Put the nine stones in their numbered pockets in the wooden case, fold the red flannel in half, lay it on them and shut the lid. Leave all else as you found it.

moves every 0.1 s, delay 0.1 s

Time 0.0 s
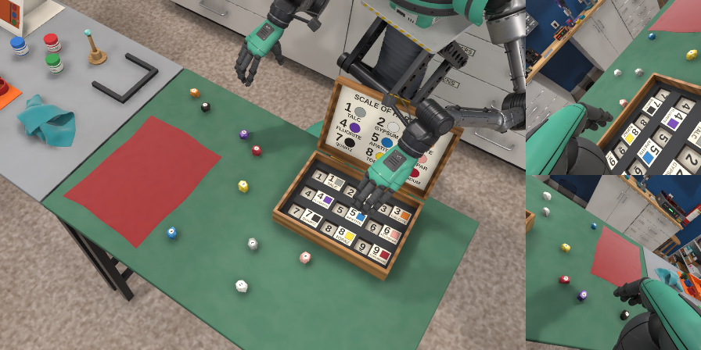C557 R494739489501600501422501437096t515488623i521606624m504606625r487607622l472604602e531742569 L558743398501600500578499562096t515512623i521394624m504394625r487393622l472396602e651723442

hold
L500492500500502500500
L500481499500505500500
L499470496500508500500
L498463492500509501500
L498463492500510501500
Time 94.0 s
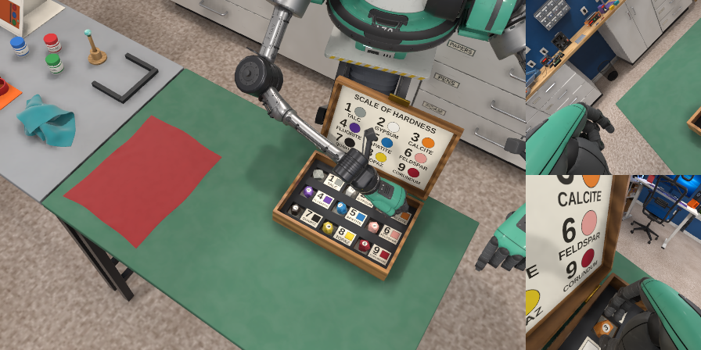C557 R570769405507598520593501463026t515526624i524566625m506569625r490543556l478542551e491722467 L597710343501600501574499567044t515494625i515414625m506456575r490460566l478461559e653707420

R479475492499510500500t500485500i500516500m500515500r500498507l500498506 L463478470499519500500t500499500i500501500m500501500
R468479487499515500500m500509500l500499504 L468483475498516500500t500497500i500504500
R459486484499518500500i500505500r499500503 L478489483499510501500t500501500i500497500
R455493484499519501500r500500502l500500502 L490495492499505501500
R455497483499519501500t500499500r500500502e477493515 Lm500499500r500500501
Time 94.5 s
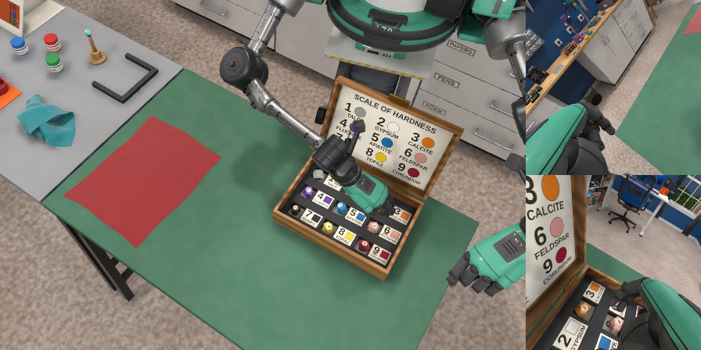C557 R556760399511598516582500443059t515510624i524584625m506584625r490541563l478540557e482719470 L582701330500600501589500545038t515490625i515417626m506457575r490460566l478461559e632690408

R456499483499519501500 L501500500
R456500483499520501500r500500502l501500501
R455503484499520501500
R455503483499519501500
R455504484499519501500
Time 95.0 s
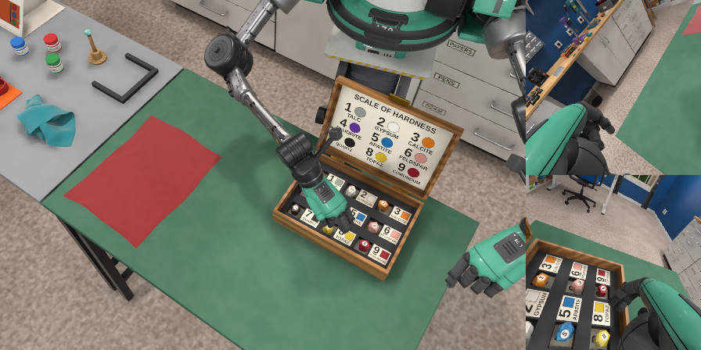C557 R533760391514598510558500419060t515509624i524584625m506584625r490541566l479539559e472717478 L582701330500600500590500544040t515491625i515416626m506456575r490460566l478461559e631689408

R456504484499520502500
R457504485499520502500
R457504485499519501500
R456505486500519501500
R456505486500520502500
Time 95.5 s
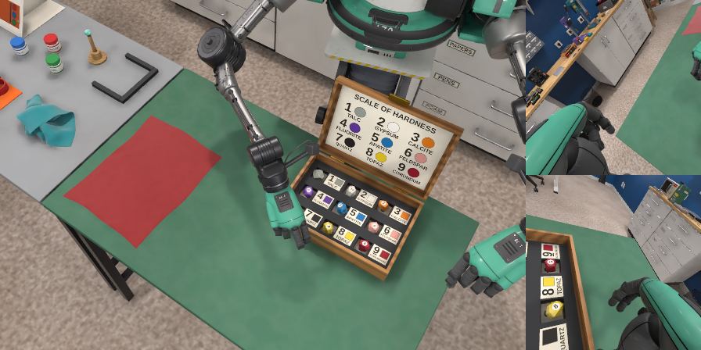C557 R511762383515599504528500404060t515509624i524584625m506584625r490541566l479539559e468716483 L582701330500600500590500544040t515491625i515416626m506456575r490460566l478461559e631689408

R457505486499520502500
R457505486499519502500
R456504487500519502500e497496499
R460502488500518502500e497495497
R466502491500515501500
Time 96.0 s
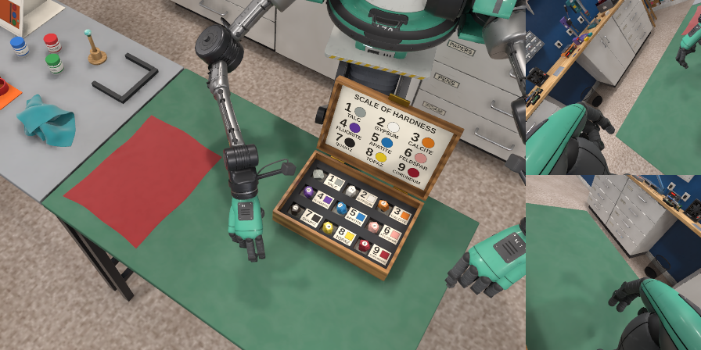C557 R488765376513599500494500400060t515509624i524584625m506584625r490541566l479539559e466715483 L582701330500600500590500544040t515491625i515416626m506456575r490460566l478461559e631689408

R478500494499510501500
R490500497499505501500
hold
hold
hold
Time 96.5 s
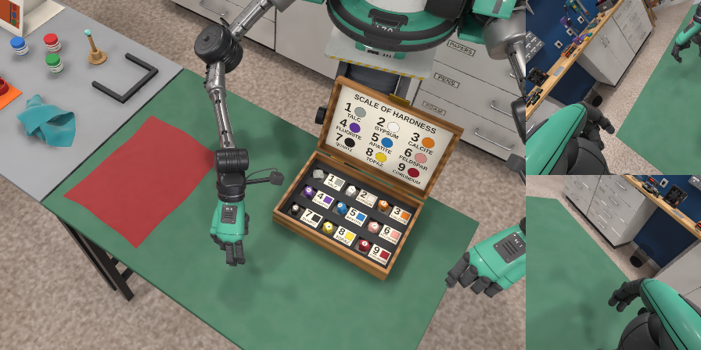C557 R481765373512599497482500402060t515509624i524584625m506584625r490541566l479539559e466714483 L582701330500600500590500544040t515491625i515416626m506456575r490460566l478461559e631689408

hold
Rt500498501i499504501m500495499
R500499500t500491501i497511501m499479490
Rt500484500i494516500m499466472
Rt501483498i494516497m500469458
Rt501488497i495509497m501483467
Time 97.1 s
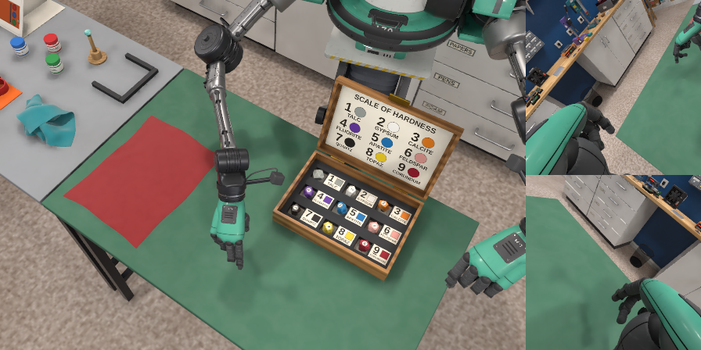C557 R481765373512599497482500402066t515496625i519600626m505554604r490541566l479539559e466714483 L582701330500600500590500544040t515491625i515416626m506456575r490460566l478461559e631689408

Rt500494498m500495481
Rm501499491
hold
hold
B500497496
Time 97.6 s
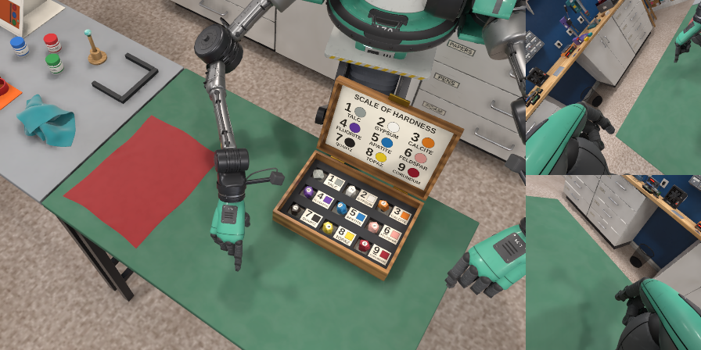C557 R481765373512599497482499402070t515488623i515602625m506544574r490541566l479539559e466714483 L582701330500600500590500544040t515491625i515416626m506456575r490460566l478461559e631689408

B500490485
B500479470
B500469454
R495501502500500499500 B500460441
B499454431
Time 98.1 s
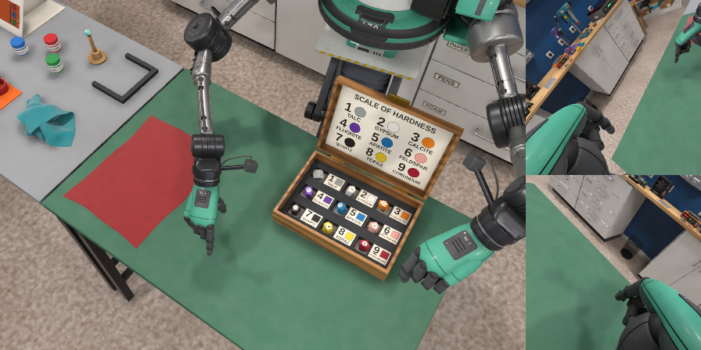C557 R460765386511599497472500404070t515488623i515602625m506544574r490541566l479539559e458714493 L557701333499600500594501535040t515491625i515416626m506456575r490460566l478461559e617689406

B499450426
B499450425
B499452428
B499457436
B500464448
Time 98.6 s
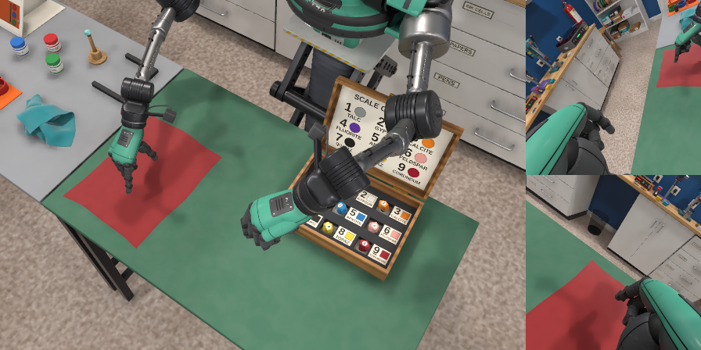C557 R411765428510599494449500414070t515488623i515602625m506544574r490541566l479539559e436714532 L491701353500600500599500511040t515491625i515416626m506456575r490460566l478461559e569689408

B500475463
B500486479
hold
hold
hold
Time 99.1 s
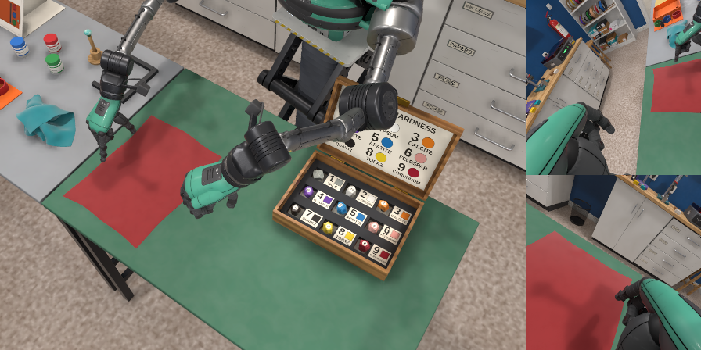C557 R396765447510599493442500419070t515488623i515602625m506544574r490541566l479539559e429714552 L469701365500600500600500502040t515491625i515416626m506456575r490460566l478461559e547689414

hold
hold
hold
hold
hold
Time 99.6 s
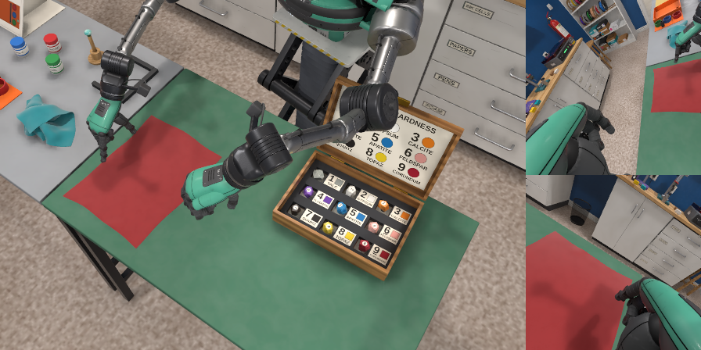C557 R396765447510599493442500419070t515488623i515602625m506544574r490541566l479539559e429714552 L469701364500600500600500502040t515491625i515416626m506456575r490460566l478461559e547689414

hold
hold
hold
hold
hold
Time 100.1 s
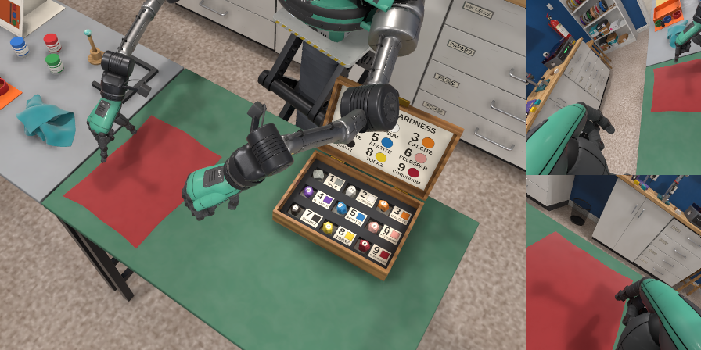C557 R396765446510599493442500419070t515488623i515602625m506544574r490541566l479539559e429714552 L469701364500600500600500502040t515491625i515416626m506456575r490460566l478461559e547689414

Le509493496
Le515487493
L500499500e517485493
Le515485494
Le514484495
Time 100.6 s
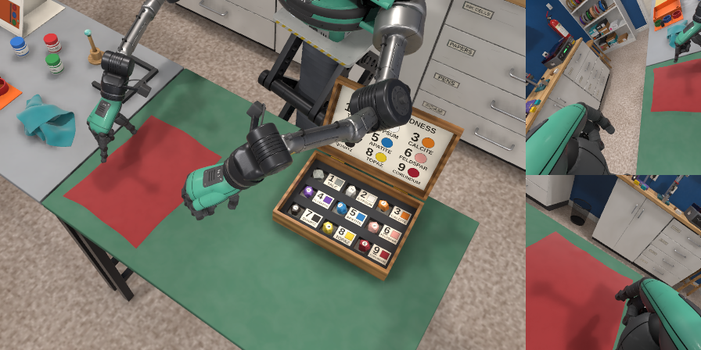C557 R396765446510599493442500419070t515488623i515602625m506544574r490541566l479539559e429714551 L469701364500600500600500502040t515491625i515416626m506456575r490460566l478461559e551685412

Le513483496
Le511484497
L500500501e510484498
Le509483498
Le508483499
